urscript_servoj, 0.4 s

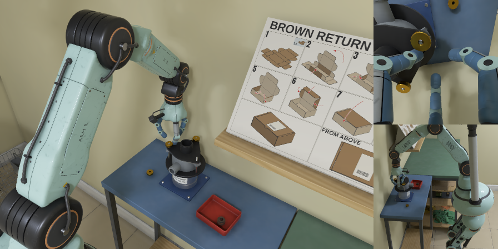R joints -7 25 98 -1 51 -43, 494 63 173, -1 0 -100, 63 78 0, 44, tips 0 -30 146, 26 15 146, -26 15 146. Torso joints 291. Base. Camera -158 -442 834, 66 46 -59, 59 -81 4
servoj([-0.1265, 0.4374, 1.7093, -0.0172, 0.8834, -0.7541])
rq_move(176)
set_thumb([0.000, -0.030, 0.146])
set_index([0.026, 0.015, 0.146])
set_middle([-0.026, 0.015, 0.146])
set_torso([0.291])
set_base([0.000, 0.000, 0.0000])

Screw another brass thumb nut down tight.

servoj([-0.1513, 0.3788, 1.8143, -0.0268, 0.8366, -0.7233])
set_thumb([0.000, -0.029, 0.146])
set_base([0.000, 0.000, -0.0006])
